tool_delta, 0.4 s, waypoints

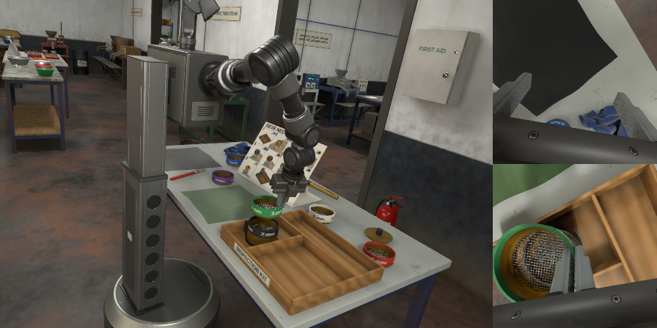R 177 508 1059, -10 94 33, 96 0 30, 4. L -243 451 1913, 0 100 -1, 39 0 92, 110. Base. Camera 654, 4 34 94, 99 -12 0

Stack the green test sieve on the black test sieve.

R496499511500500500496 L499500500 B500500500
